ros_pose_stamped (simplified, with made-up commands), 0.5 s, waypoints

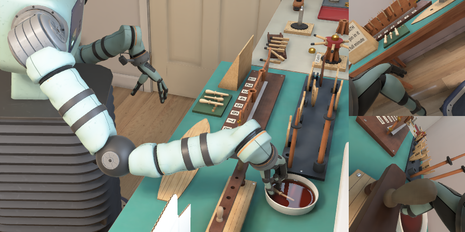R 623 -347 18, 14 -15 -98, 67 74 -2, 5, tips 13 27 105, 13 52 106, 5 37 62. L 292 143 -20, -23 -14 -96, -97 9 22, 81, tips 13 10 103, 18 -89 104, 3 -90 105. Base. Camera 407 -1182 764, -2 84 -54, 100 1 -1
right_pose: {position: {x: 0.6227, y: -0.3469, z: 0.0183}, orientation: {x: 0.358, y: 0.928, z: -0.047, w: 0.092}}
right_gripper: {position: 0.0053}
right_thumb: {thumb_x: 0.0125, thumb_y: 0.0265, thumb_z: 0.1047}
right_index: {index_x: 0.0130, index_y: 0.0521, index_z: 0.1057}
right_middle: {middle_x: 0.0054, middle_y: 0.0367, middle_z: 0.0617}
left_pose: {position: {x: 0.2923, y: 0.1432, z: -0.0196}, orientation: {x: 0.674, y: -0.726, z: -0.031, w: 0.133}}
left_gripper: {position: 0.0806}
left_thumb: {thumb_x: 0.0127, thumb_y: 0.0103, thumb_z: 0.1033}
left_index: {index_x: 0.0178, index_y: -0.0891, index_z: 0.1043}
left_middle: {middle_x: 0.0034, middle_y: -0.0895, middle_z: 0.1052}
base: {forward: 0.0000, left: 0.0000, turn_left: 0.000}

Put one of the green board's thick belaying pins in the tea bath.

right_pose: {position: {x: 0.6178, y: -0.3454, z: 0.0568}, orientation: {x: 0.358, y: 0.928, z: -0.047, w: 0.092}}
right_gripper: {position: 0.0083}
right_thumb: {thumb_x: 0.0125, thumb_y: 0.0241, thumb_z: 0.1047}
right_index: {index_x: 0.0130, index_y: 0.0541, index_z: 0.1057}
right_middle: {middle_x: 0.0054, middle_y: 0.0368, middle_z: 0.0621}
left_pose: {position: {x: 0.2922, y: 0.1432, z: -0.0196}, orientation: {x: 0.674, y: -0.726, z: -0.030, w: 0.133}}
